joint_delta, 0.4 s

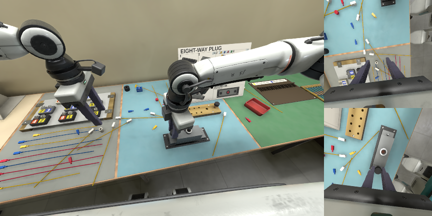R joints 101 28 -101 119 -85 80 167, 352 -75 84, 0 0 -100, -98 -22 0, 25. L joints 118 47 -113 112 107 -81 -26, 420 210 147, 0 0 -100, -100 -7 0, 61. Torso joints 282. Base. Head -6 50. Camera 147 -8 485, 64 -6 -76, -10 -100 0

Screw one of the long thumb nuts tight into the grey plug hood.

R497501505499500505253511 B500500500 E500500
